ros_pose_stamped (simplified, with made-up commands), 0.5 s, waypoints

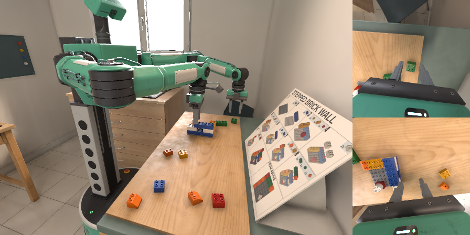R 570 -108 119, 1 0 -100, 2 -100 0, 44. L 742 191 73, 0 -1 -100, 99 -12 0, 44. Base. Camera 690 -795 406, -28 89 -37, 96 30 -1
right_pose: {position: {x: 0.5695, y: -0.1081, z: 0.1192}, orientation: {x: -1.000, y: -0.012, z: -0.004, w: 0.002}}
right_gripper: {position: 0.0435}
left_pose: {position: {x: 0.7421, y: 0.1911, z: 0.0730}, orientation: {x: 0.747, y: 0.665, z: -0.003, w: 0.003}}
left_gripper: {position: 0.0435}
base: {forward: 0.0000, left: 0.0000, turn_left: 0.000}

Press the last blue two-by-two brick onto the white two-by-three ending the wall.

right_pose: {position: {x: 0.5377, y: -0.3060, z: 0.0977}, orientation: {x: -0.995, y: -0.101, z: -0.002, w: -0.001}}
left_pose: {position: {x: 0.7420, y: 0.1905, z: 0.0731}, orientation: {x: 0.747, y: 0.665, z: -0.003, w: 0.002}}
base: {forward: 0.0000, left: -0.0001, turn_left: 0.000}
